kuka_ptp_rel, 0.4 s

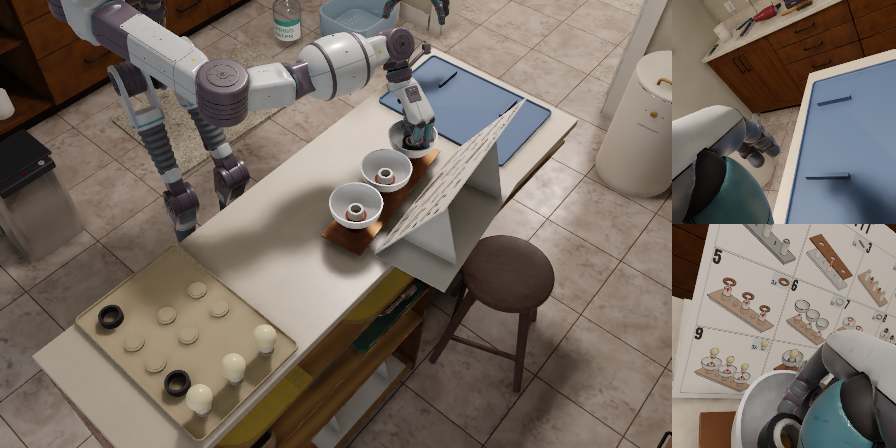R joints 102 -12 -92 74 45 -93 99, 689 360 89, 0 1 -100, 97 -22 0, 26, tips 17 25 153, 27 89 155, 9 55 78. L joints 119 119 -95 137 55 -77 66, 382 614 194, 0 0 -100, -71 -71 0, 119, tips 22 22 148, 30 -138 149, 6 -138 150. Torso joints 491. Camera 1557 -551 1267, -50 38 -78, 60 80 0

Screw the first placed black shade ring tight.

R: PTP_REL {A1 -0.01, A2 -0.22, A3 0.00, A4 -0.34, A5 0.00, A6 0.03, A7 -0.12}
R: GRIP(29.5)
R: SET_thumb({thumb_x -2.1, thumb_y -7.2, thumb_z 0.3})
R: SET_index({index_x 1.2, index_y 7.1, index_z 0.1})
L: PTP_REL {A1 -0.01, A2 0.03, A3 -0.10, A4 -0.19, A5 0.02, A6 0.20, A7 -0.13}
